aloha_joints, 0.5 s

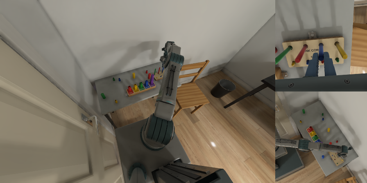R joints 38 71 13 41 -13 70 -33, 649 -395 105, -1 0 -100, 7 -100 0, 11. Torso joints 594. Base. Head -19 55. Camera -9 127 774, 54 -18 -82, -32 -95 0
[0.664, 1.232, 0.222, 0.712, -0.225, 1.220, -0.576, 0.10, 0.594, 0.000, 0.000, 0.000, -0.330, 0.966]

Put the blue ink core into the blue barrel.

[0.658, 1.148, 0.224, 0.639, -0.209, 1.375, -0.589, 0.09, 0.594, 0.000, 0.000, 0.000, -0.330, 0.966]
